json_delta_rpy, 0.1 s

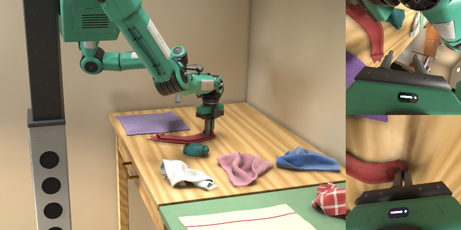R 520 105 157, -2 -1 -100, 93 36 -3, 6. L 385 129 323, -28 -77 -57, -34 -48 81, 55. Base. Camera -136 -1748 846, 25 92 -30, 97 -26 0

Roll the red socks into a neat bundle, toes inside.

{"right": {"grip": 0.05}}
